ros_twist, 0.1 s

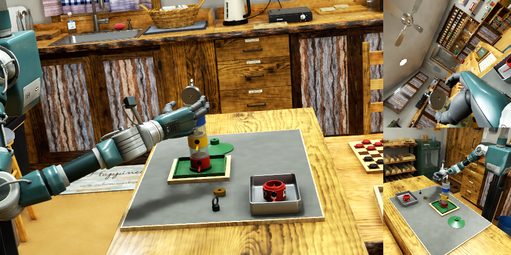R 572 -77 232, 16 98 14, 98 -16 6, 70, tips 15 4 124, 23 89 125, 6 89 125, -10 40 66, -21 39 59. Base. Camera 790 -1610 644, -13 95 -30, 99 11 -10

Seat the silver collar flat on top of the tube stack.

twist: {linear: {x: 0.000, y: 0.000, z: 0.000}, angular: {x: 0.00, y: 0.00, z: 0.00}}
gripper: {position: 0.070}
thumb: {thumb_x: 0.000, thumb_y: 0.000, thumb_z: 0.000}
index: {index_x: 0.000, index_y: 0.000, index_z: 0.000}
middle: {middle_x: 0.000, middle_y: 0.000, middle_z: 0.000}
ring: {ring_x: 0.000, ring_y: 0.000, ring_z: 0.000}
little: {little_x: 0.000, little_y: 0.000, little_z: 0.000}
cmd_vel: {linear: {x: 0.000, y: 0.000}, angular: {z: 0.00}}
